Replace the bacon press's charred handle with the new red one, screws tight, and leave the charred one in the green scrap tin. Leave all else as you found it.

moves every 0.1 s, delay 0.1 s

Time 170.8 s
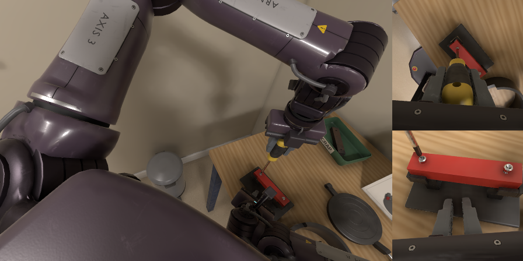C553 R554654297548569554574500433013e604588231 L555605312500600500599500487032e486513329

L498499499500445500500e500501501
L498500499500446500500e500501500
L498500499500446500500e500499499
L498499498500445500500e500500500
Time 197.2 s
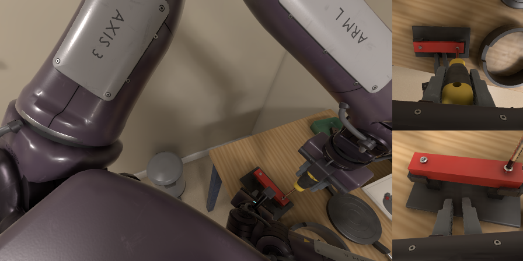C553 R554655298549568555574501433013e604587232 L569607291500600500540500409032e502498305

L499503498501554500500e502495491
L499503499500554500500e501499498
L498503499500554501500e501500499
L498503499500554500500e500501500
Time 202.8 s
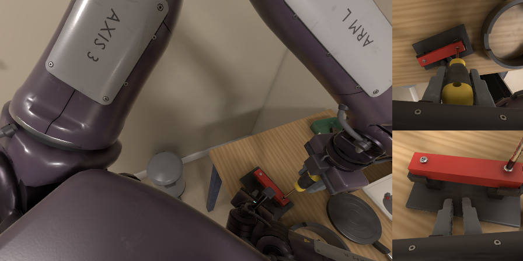C553 R554654298549568555574501433013e604587232 L568607291500600501502501400032e502496302

L499502499501553500500e502500499
L498502499500554501500e501501500
L498503500500554500500e500501500
L498502500500554500500e500500499
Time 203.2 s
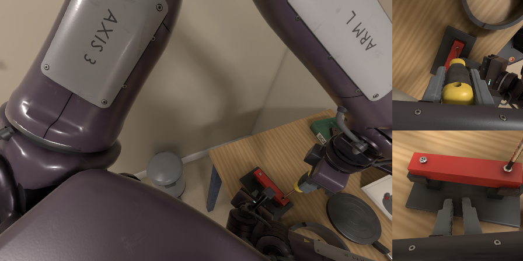C553 R554655298549568555574501433013e604587232 L568607290500600501423501436032e502495300

L498502500500553500500e500501501
L498502500500553500500e500501502
L498502501500550500500e500502503
L498502501500532500500
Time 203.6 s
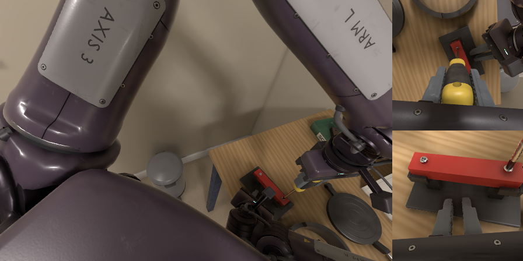C553 R554655298549568555574501433013e604587232 L568607290500600501400500510032e502495300

hold
L499502500
hold
hold
L499499500500497500500
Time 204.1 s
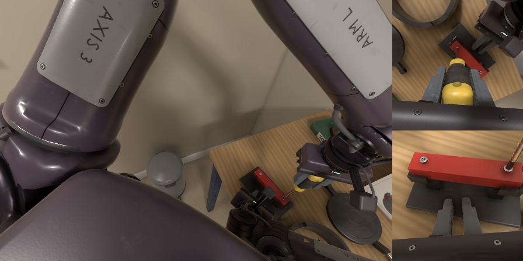C553 R554654298549568555574501433013e604587232 L567607290500600501404500527032e501495300

L499496499500490500500
L500495499500473500500
L501497500500456499500
L501500500500447499500
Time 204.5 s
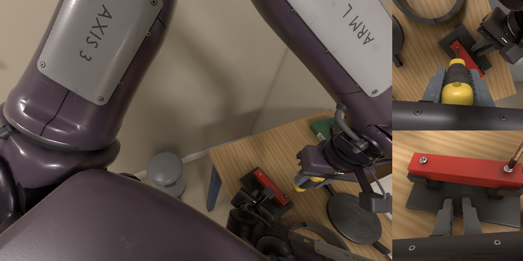C553 R554654298549568555574501433013e604587232 L567606290500600501400500507032e501495302

L501500501500446499500
L500500501500446499500
L500499501500446499500
L500499501499446500500
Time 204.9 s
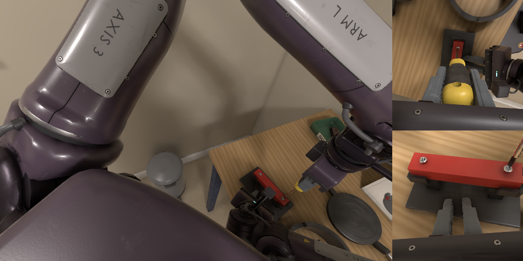C553 R554654298549568555574501433013e604587232 L568606290501600501427501432032e501501309

L500500502499445499500
L499500502500445499500
L499500501500446500500e502512508
L499499501500446500500
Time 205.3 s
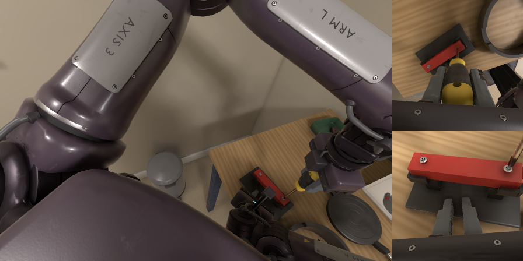C553 R554654298549568555574501433013e604587232 L568605291501600501511501401032e502509316

L499500501500446500500
L499500501500446499500e501512508
L498500501500446499500e499504504
L497499501500446499500e499501502
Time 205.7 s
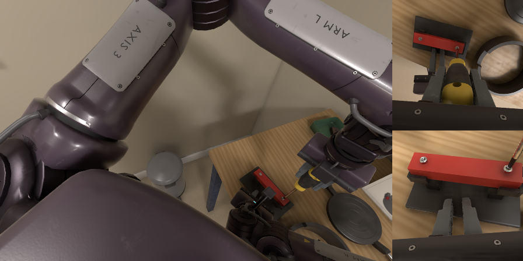C553 R554654298549568555574501433013e604587232 L568606291501600501581500441032e502513319

L497499500500445500500e499500501
L498500500499445500500e499498499
L498500500499446499500e499500501
L498499500500446499500e499500501
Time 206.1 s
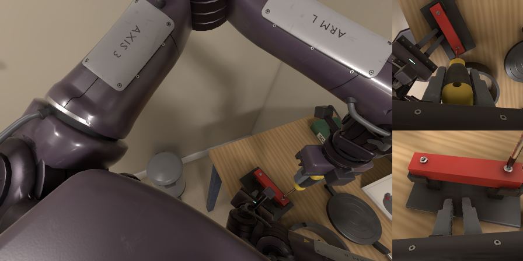C553 R554654298549568555574501433013e604587232 L568606292500600501600500510032e502513319

L497499499500446500500e500502501
L497500498499446500500e500501500
L498500499499448499500e500501501
L499503499500460499500
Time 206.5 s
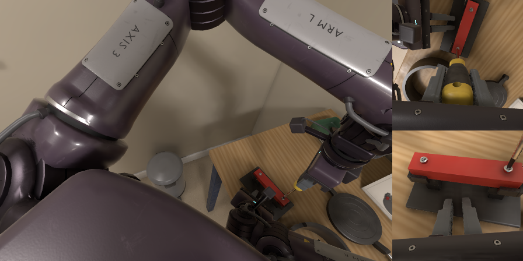C553 R554654298549568555574501433013e604587232 L567606291500600501552499585032e501513320

L499506499500478500500
L500505500500510500500
L500503501500538501500e500491494
L500503501500551501500
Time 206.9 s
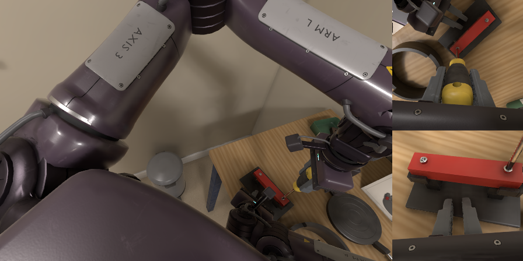C553 R554655298549568555574501433013e604587232 L567607291501600501535499594032e502515320

L500503501501553500500
L501503500501554500500
L501503500500554501500
L501503500500553501500
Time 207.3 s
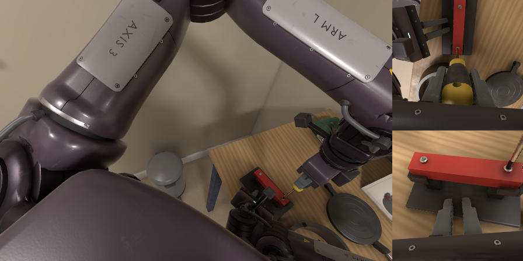C553 R554655298549568555574501433013e604587232 L568607291500600501594499533032e502508315

L500503500500554500500
L500503499500554500500
L500503499500554500500e501487486
L500503499500554500500
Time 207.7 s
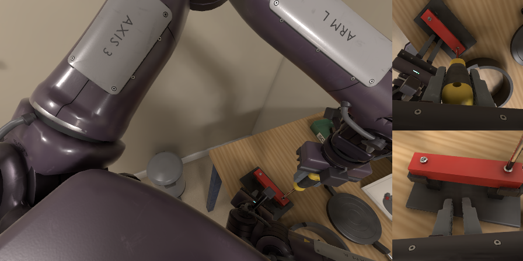C553 R554655298549568555574501433013e604587232 L568607291500600501590500456032e502503310

L500503498500554500500
L500503498501554500500
L500503498500554500500e501489483
L500503499500553500500
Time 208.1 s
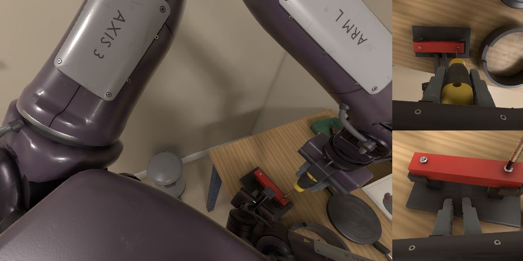C553 R554655298549568555574501433013e604587232 L568607291500600501540501408032e502499305

L499503498500554500500e501495491
L499503498500554500500e501499498
L498503499500553500500e501499498
L498503499500553500500e501500500
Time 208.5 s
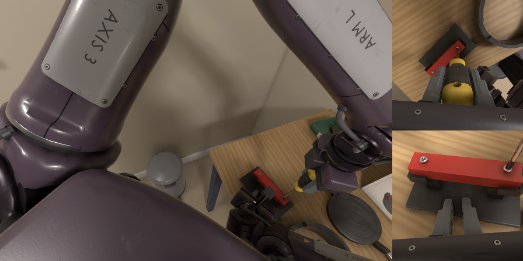C553 R554654298549568555574501433013e604587232 L568607291500600501463501407032e502496301

L498503499500554500500e501502502
L498503500500554501500e501502501
L498503500500554501500e500502502
L498503500500554500500e500500500
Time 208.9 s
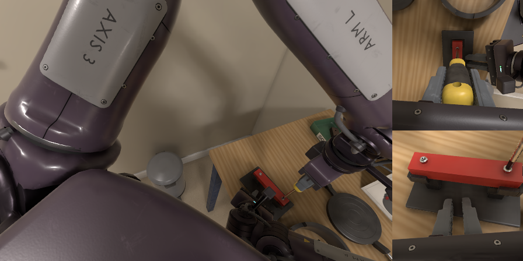C553 R554655298549568555574501433013e604587232 L568607290500600501408501462032e502495300

L498503500500550500500e500501501
L498502500500531500500
L499502500500512500500
hold
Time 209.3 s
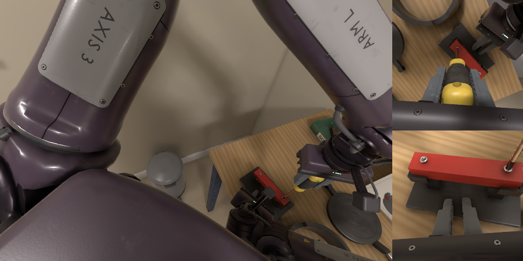C553 R554654298549568555574501433013e604587232 L568607290500600501403500526032e502495300

hold
L499499500500497499500
L499496499500490499500
L500495499500472500500
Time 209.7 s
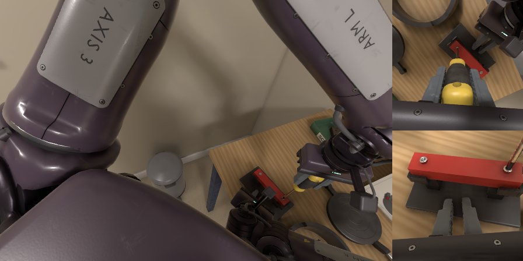C553 R554654298549568555574501433013e604587232 L567607290500600501403500526032e501495300

L500497500500455500500
L500500500499447499500
L501500501500446499500
L501500502500446499500
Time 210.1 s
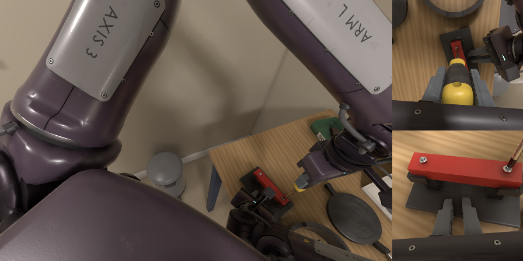C553 R554654298549568555574501433013e604587232 L568606290500600501406501467032e501498305

L500499501500446499500
L499499501500446499500
L500500501500446499500
L500500501499446500500
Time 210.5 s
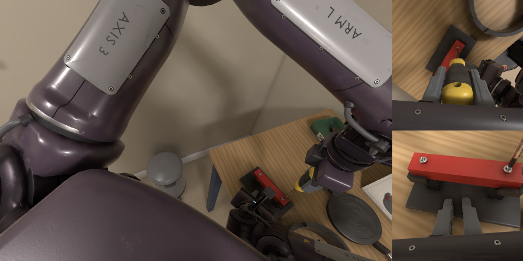C553 R554654298549568555574501433013e604587232 L568605290501600501470501405032e502506313

L499500501499445500500
L499499502500445499500
L499500501500446499500e501512508
L498500501500446500500e502509505
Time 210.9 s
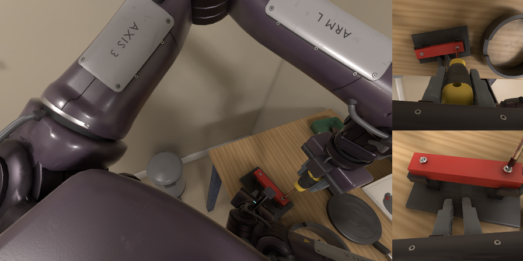C553 R554654298549568555574501433013e604587232 L568606291501600501541500409032e502511317

L498500501500446500500e500503502
L498499501500446499500e499502502
L497499500500446499500e499501501
L497500500499445500500e499498500
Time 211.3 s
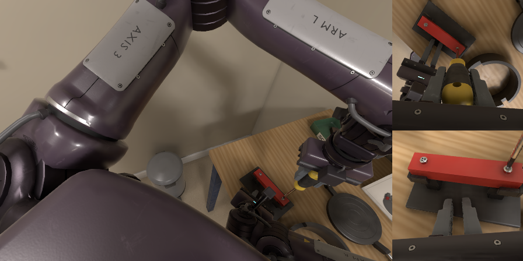C553 R554654298549568555574501433013e604587232 L568606292501600501598499478032e502514319

L497500500499445500500e500500500
L498499499500446499500e499500501
L498500499500446499500e500501501
L498499499499446499500e500498499
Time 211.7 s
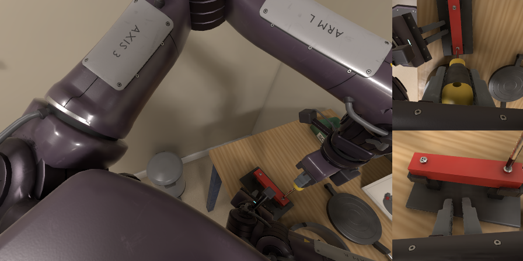C553 R554655298549568555574501433013e604587232 L567606291501600501582499558032e502514319

L498500499499448500500e500502501
L499503499500460500500
L499506499500478500500
L500505500500510500500
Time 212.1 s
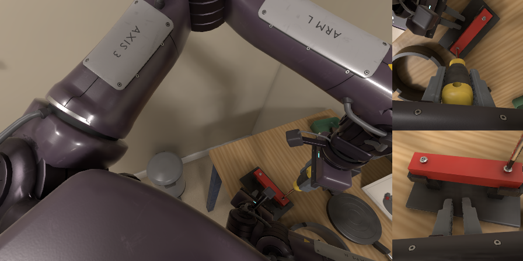C553 R554654298549568555574501433013e604587232 L567606291500600501532499595032e502515320

L500503501500538500500e500491494
L500503501500551500500
L500503500500554501500
L501503500501554501500
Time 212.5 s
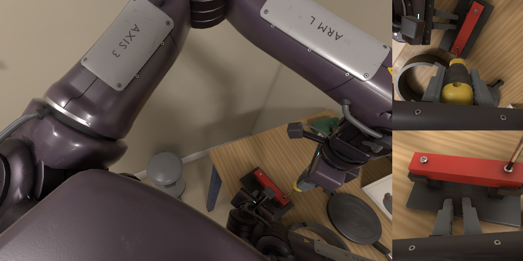C553 R554654298549568555574501433013e604587232 L567607291501600501567499574032e502512318

L500503500500553501500
L500503500500554500500
L500503500500554500500
L500503499500554500500
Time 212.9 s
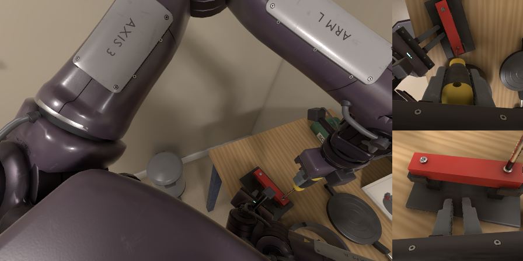C553 R554654298549568555574501433013e604587232 L568607292500600501600500494032e502506313

L500503499501554500500e501487486
L500503499501554500500
L500503499500554501500
L500503499500554501500
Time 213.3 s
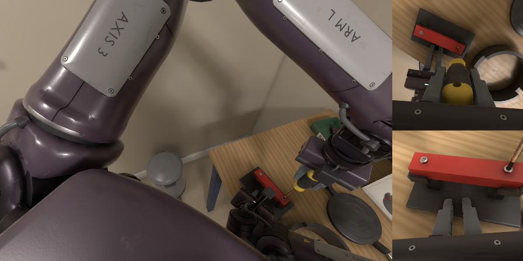C553 R554654298549568555574501433013e604587232 L568607291501600501573500431032e502502309

L499502498500553500500e502488482
L499502498500553500500
L499503498501554500500e502495490
L499502498501554500500
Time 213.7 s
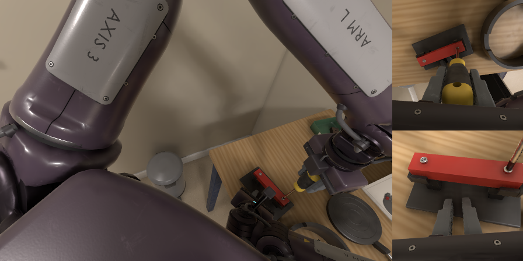C553 R554654298549568555574501433013e604587232 L568607291500600501492501400032e502496301

L498502499500553501500e501499498
L498502500500554501500e501503503
L498502500500554500500e500503504
L498502500500553500500e500500499
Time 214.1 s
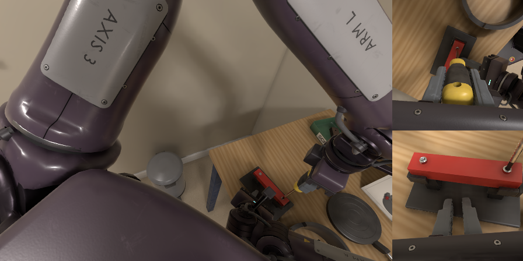C553 R554654298549568555574501433013e604587232 L568607290500600501423501436032e502495301

L498502500500554500500e501499497
L498502500500554500500e501500500
L498503500501550500500e501502504
L498502500500531500500
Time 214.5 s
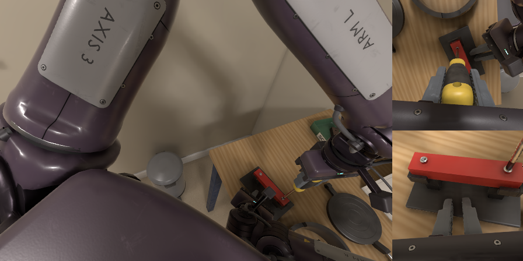C553 R554655298549568555574501433013e604587232 L568607290500600501400500510032e502495300

L499502501500512500500
hold
hold
L499499499500497500500
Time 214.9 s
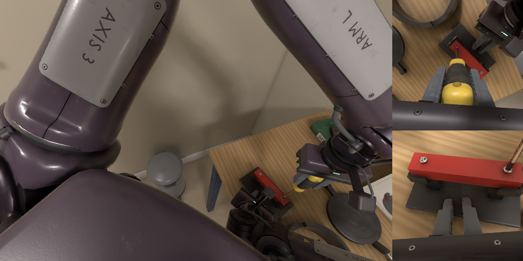C553 R554655298549568555574501433013e604587232 L567607290500600501404500528032e502495300

L499496499500490500500
L500495499500472499500
L500498500500455499500
L500500501500448499500
